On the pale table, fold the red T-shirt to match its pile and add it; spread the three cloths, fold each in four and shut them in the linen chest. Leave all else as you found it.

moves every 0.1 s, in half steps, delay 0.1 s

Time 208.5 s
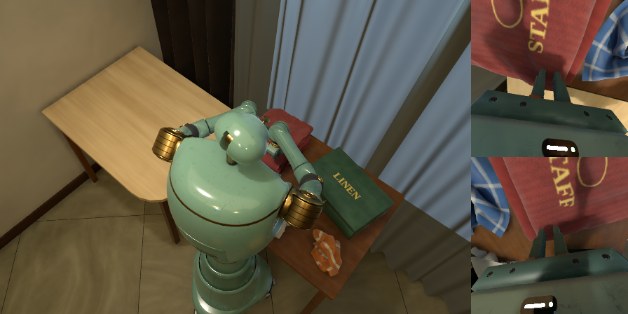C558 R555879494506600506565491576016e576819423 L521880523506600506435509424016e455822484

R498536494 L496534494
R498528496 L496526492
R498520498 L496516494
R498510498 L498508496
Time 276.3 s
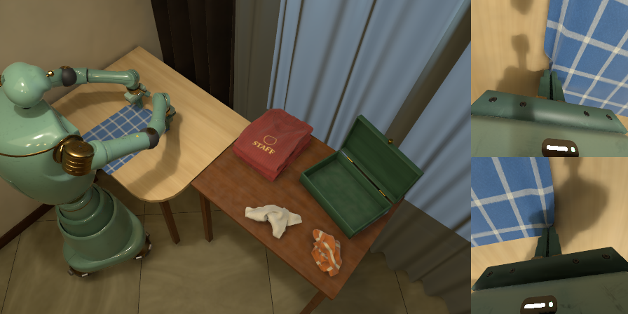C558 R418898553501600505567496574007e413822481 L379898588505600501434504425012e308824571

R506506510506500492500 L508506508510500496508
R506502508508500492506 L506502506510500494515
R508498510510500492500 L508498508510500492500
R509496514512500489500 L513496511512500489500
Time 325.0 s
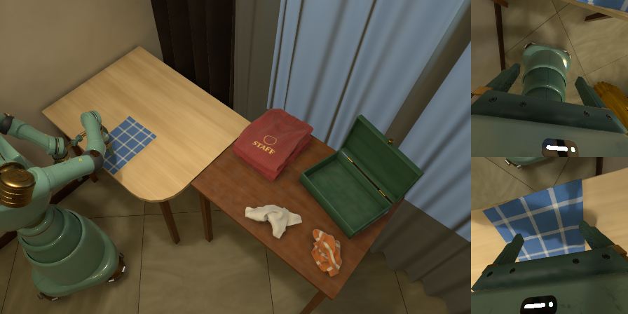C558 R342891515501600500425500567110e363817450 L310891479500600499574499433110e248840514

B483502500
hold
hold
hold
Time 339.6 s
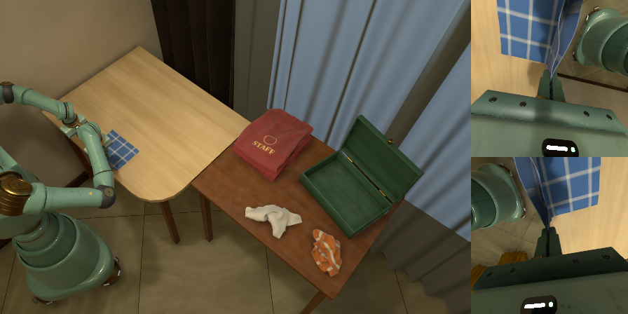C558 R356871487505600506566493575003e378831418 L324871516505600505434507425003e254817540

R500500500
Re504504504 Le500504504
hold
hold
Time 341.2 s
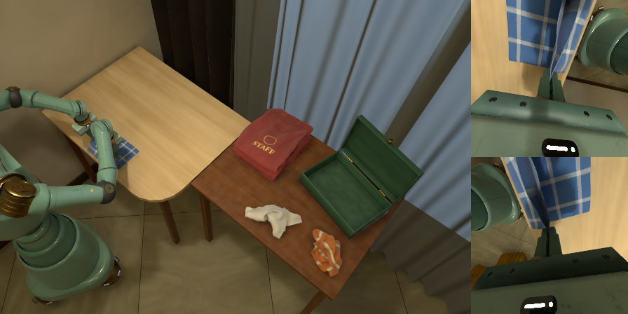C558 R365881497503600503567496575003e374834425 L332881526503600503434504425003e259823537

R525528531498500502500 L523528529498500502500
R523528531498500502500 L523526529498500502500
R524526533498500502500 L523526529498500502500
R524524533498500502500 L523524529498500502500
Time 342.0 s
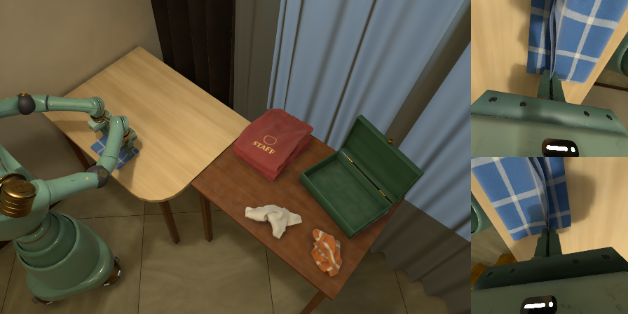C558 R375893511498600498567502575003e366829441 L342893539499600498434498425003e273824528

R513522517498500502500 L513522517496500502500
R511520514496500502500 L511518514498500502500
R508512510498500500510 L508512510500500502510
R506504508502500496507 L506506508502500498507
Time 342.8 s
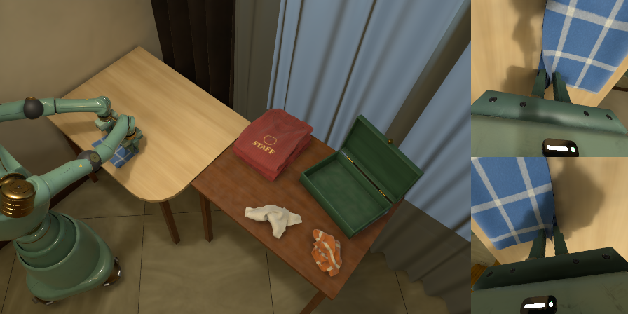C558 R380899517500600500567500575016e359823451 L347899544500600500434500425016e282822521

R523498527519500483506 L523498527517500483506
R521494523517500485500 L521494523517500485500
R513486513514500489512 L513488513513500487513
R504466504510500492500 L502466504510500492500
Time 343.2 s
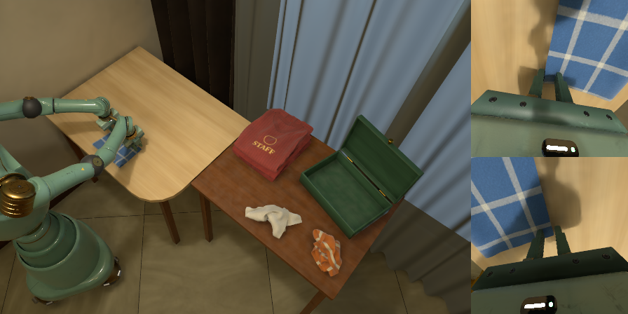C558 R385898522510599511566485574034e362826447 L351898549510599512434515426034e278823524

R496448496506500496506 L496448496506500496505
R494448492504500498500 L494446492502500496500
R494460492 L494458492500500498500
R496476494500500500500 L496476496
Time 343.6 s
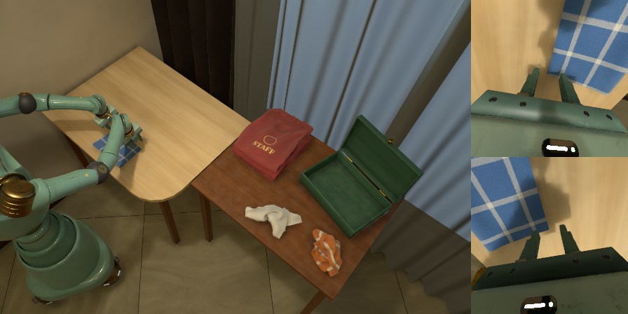C558 R384888521514598516565479573040e368827440 L351888548514598515435521427040e272822530

L498492498
hold
hold
hold
hold
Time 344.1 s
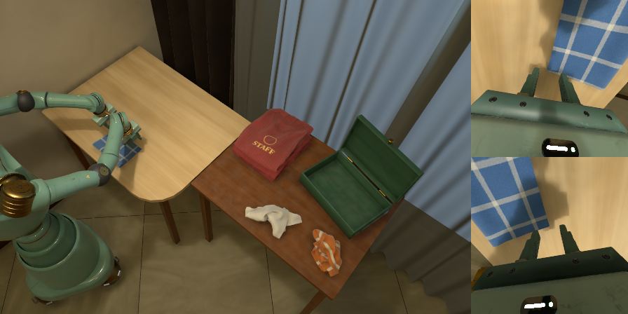C558 R384886521514598516565479573040e368827440 L350887548514598515435520427040e272821530

L500498498
hold
L500498498
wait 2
R485498485502500498505 L487498485502500498505
R468498465504500496517 L472498467506500496517
R449498444506500494500 L454498448508500494500e441514525
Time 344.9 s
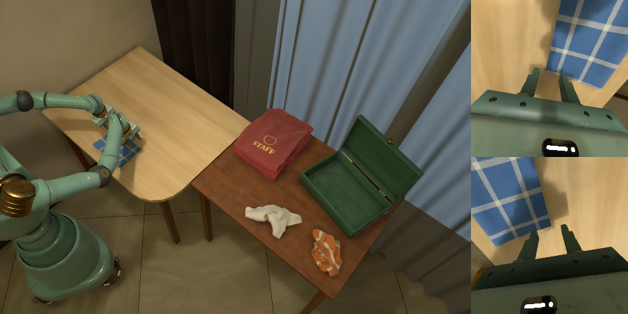C558 R382886518515598516565478573057e369828438 L349886546515598516435522427054e270822531

R437498433508500494512 L445498435508500494512
R435500429510500492500 L443500431508500494500
R439500433510500492512 L445500436510500494512
R445498440508500494500 L451500444510500492500
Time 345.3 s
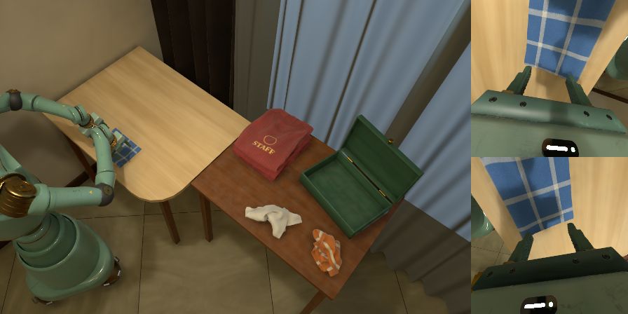C558 R367886503521595524563468571081e372839419 L336886531521595524437532429081e255826536

R452500448508500494512 L458500450508500492512
R460500456510500492500 L464500458508500494500
R468500463510500492513 L470500465510500494513
R477498473508500492500 L479500475510500492500
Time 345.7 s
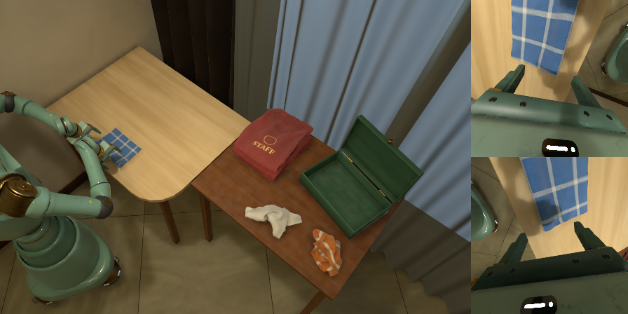C558 R358886493527591531561459568106e371843410 L328886522527591530439541432106e248830536

R483502483508500492500 L485502483510500492500
R489514488510500492500 L490512490510500492500
R494528494510500492500 L494526492512500491500
R498540496510500492500 L498540496512500491500
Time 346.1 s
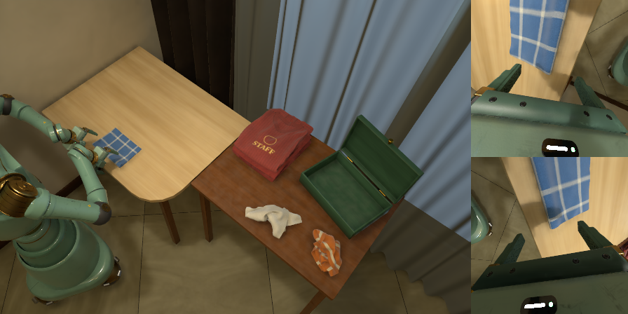C558 R356888491532588536558452566106e370845406 L326888519532588536442548435106e245832534

R500546500510500492500 L500548498510500492500
R502544502508500494500 L500544502
R502538504e500502502 L502538504502500498500
R504532506 L506532508
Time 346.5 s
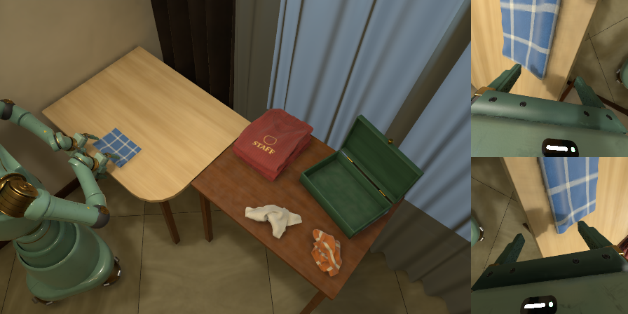C558 R356899491536584541556445562106e368847404 L326898520536584541444555438106e244837531

R506528508 L506528508
R506526506 L504526506e508498498
R504522504 L504522504
R504516504 L504516504
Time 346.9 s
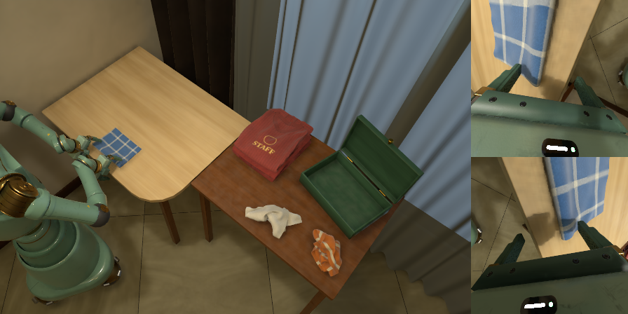C558 R358904493537584541556445562106e368847405 L327904521536584541444555438106e246837530

R502510502 L502512502
R500504500
L500500500
R500500500
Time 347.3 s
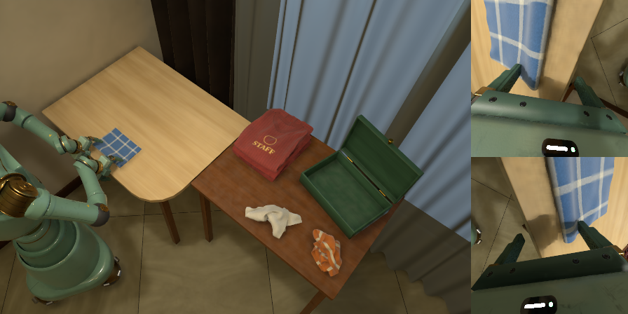C558 R358906493536584541556445562106e368847406 L328906521536584541444555438106e246838529

hold
hold
R500500500 L500500500
R500504500 L500504500
R500506500 L500506498
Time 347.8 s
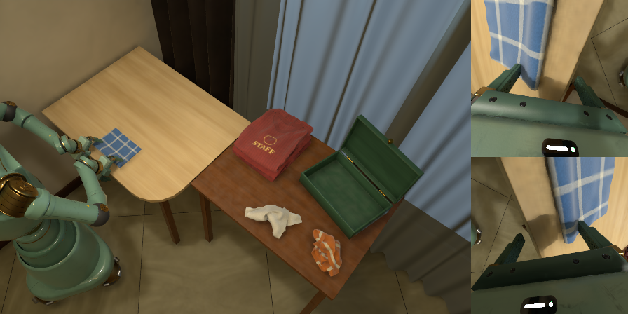C558 R358906493536584541556445562106e368847406 L328906522536584541444555438106e246838529

R498504498 L500506498
R498504498 L500504500
R500504500 L498504500
R500504500
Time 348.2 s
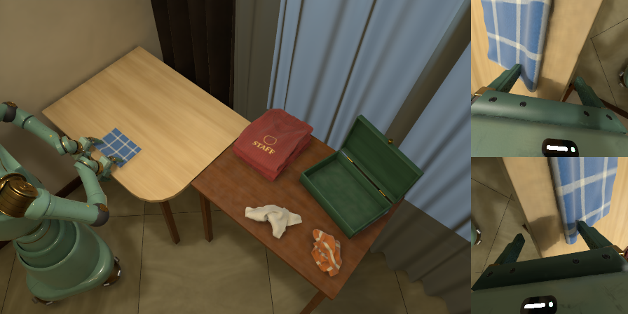C558 R358908493536584541556445562106e367847406 L328907521536584541444555438106e246838529

hold
hold
L500500500
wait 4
L500502500
hold
hold
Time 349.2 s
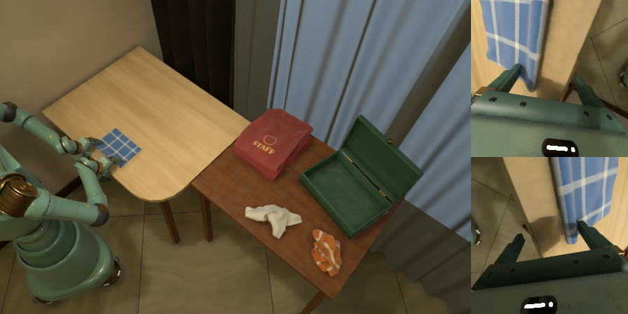C558 R358908493537583541555445562106e367847406 L328908522536584541444555438106e246838529

hold
R500502500
hold
hold
L500502500
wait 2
R496502496 L496502496
R492502490 L492500490
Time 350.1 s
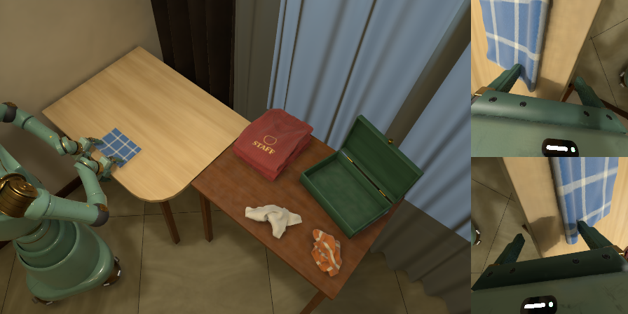C558 R358908493537583541555445562106e367847406 L328908521537583541445555438106e246838529

R485502483 L485500483
R481502479 L481500479
R481502477 L481500477
R481502477 L481502477
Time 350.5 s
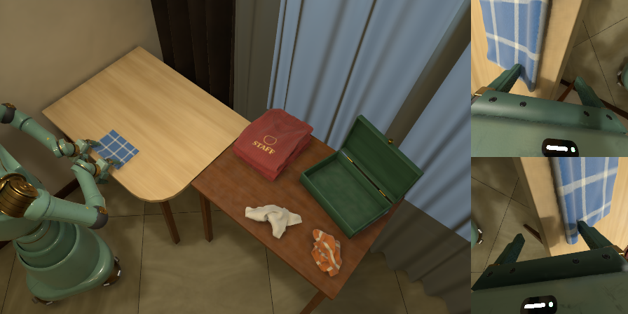C558 R355908490537583541555445562106e366848404 L325908518537583541445555438106e244840528

R481502475 L479500477
R479502475 L479500479
R479500477 L479502477
R479502477 L479500477
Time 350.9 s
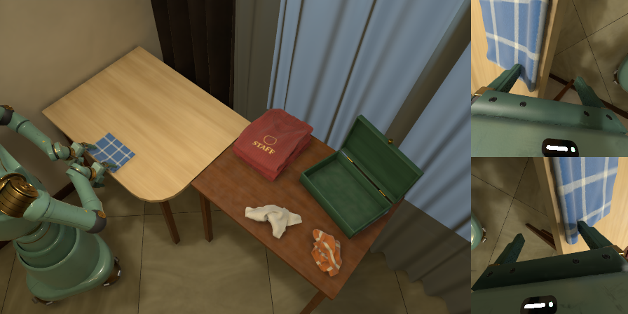C558 R350908484537583541555445562106e365850399 L320908512537583541445555438106e241842526

R479502477e497504488 L479500477e492504498
R481500477 L481500479
R485500481 L485500483
R489502486 L489500486
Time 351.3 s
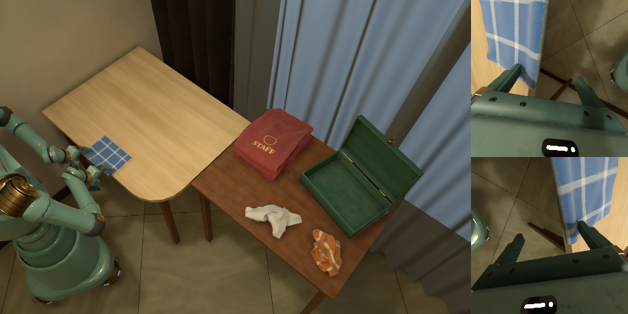C558 R346908480536583541555445562106e364851397 L316908509537583541444555438106e239843526

hold
R498500498
hold
hold
R504498504504500498492 L502498504504500496492
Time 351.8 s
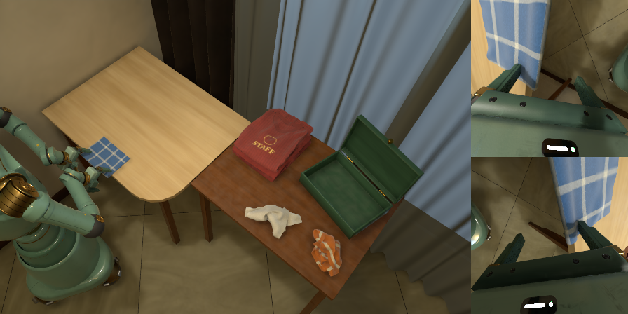C558 R345908479537583541555445562106e363851396 L315908507536583541444555438106e238843525

R508494510508500492476 L508494510510500492476
R515492513515500485500 L513490515515500487500
R519494519521500483486 L517492519519500483486
R521492523523500481500 L521490523523500479500
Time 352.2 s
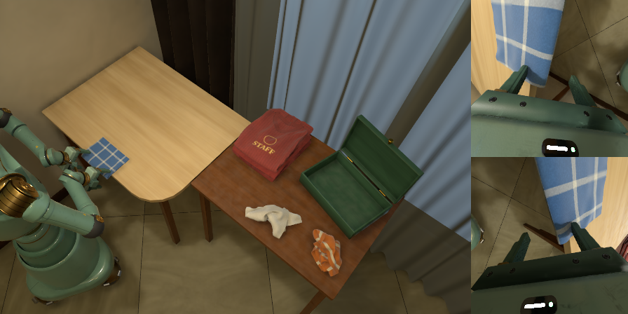C558 R348906481543576548551435557070e363851395 L317906510543576548449565443070e238844524

R521494521521500479489 L519494521523500479489
R519494521519500483500 L519492521519500481500
R515492519515500487487 L515492517515500485487
R511488512510500492500 L511488512510500492500
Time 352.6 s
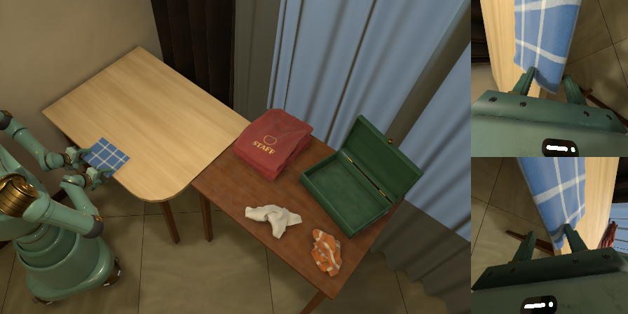C558 R352905486552562559541421546046e362852396 L322905515553561559460579454045e239846522

R504488504506500496486 L504486504506500496490
R500486498e506496500 L498486498502500498486e500496506
R496488492500500500490 L494486494500500500490
R494488494500500500490 L494488494500500500490
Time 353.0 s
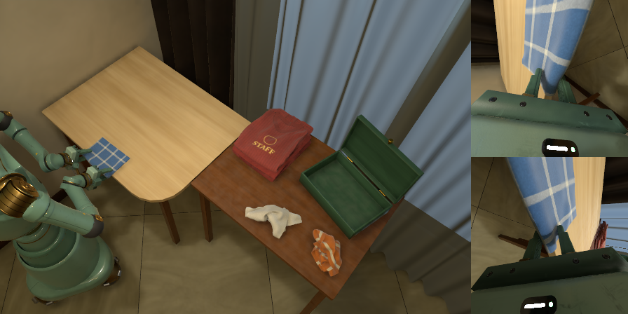C558 R353902487554558561538418543021e363852396 L322902515554558561462582457025e238845523

R494490494500500500490 L494492494500500500490
R494494494500500500490 L494496492500500500490
R494500492500500500494 L494500492500500500493
R494502494500500500494 L496500494500500500493
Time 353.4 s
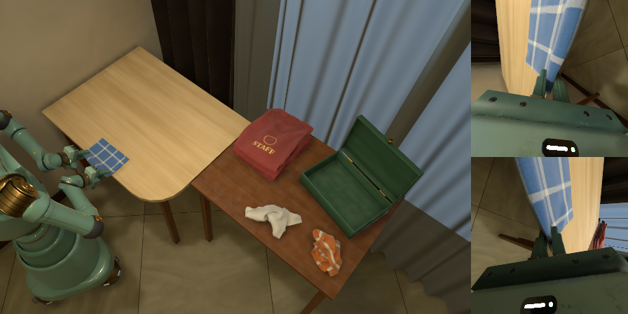C558 R352901485554558561538418543006e363852395 L321901514554557561462582457012e237846523

L498500496500500500494
L500500498500500500494
hold
L500500500
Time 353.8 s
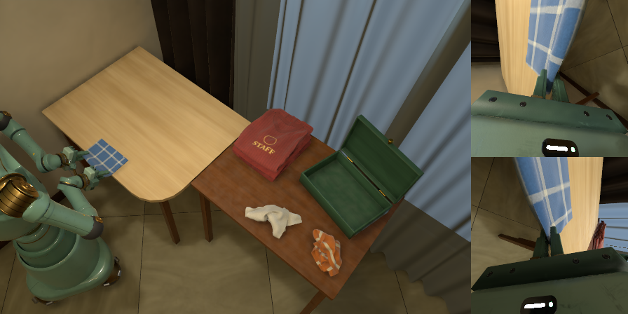C558 R351901485554557561538418543006e362852394 L320901513554558561462582457012e237846522

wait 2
R500498498496500502500 L500492500498500502500
R502488500492500506500 L502484502496500506500
R506476506488500509500 L504472506492500508500
R508468510486500511490 L506464508488500511500
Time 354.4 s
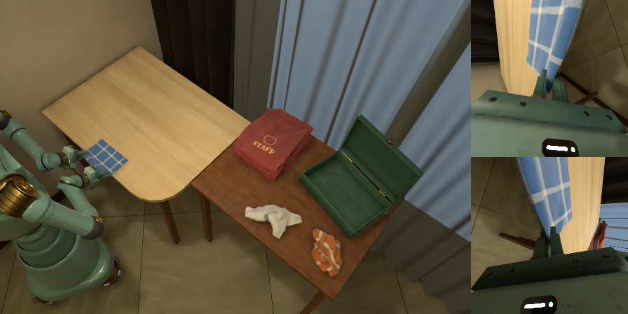C558 R351899485553560560540420545006e363852394 L321899513553559560460580456012e237845523

R511462514487500513500 L508460510486500511500
R513458513487500513500 L511458512486498511500e511478522
R513456515487500513500 L511458514487498513500
R515456517485500513500e513488529 L513456515485500515500
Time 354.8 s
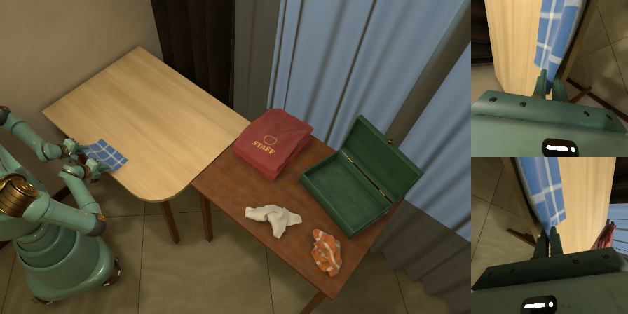C558 R353892487547570553546429552005e365850397 L322891515548569554454572448011e238842527

R517454519483500515500 L517454519483500515500
R519452523481500517500 L521450521483500515500
R521452525481500517500 L521450523483500517500
R521450523483500515500 L521448525481500517500
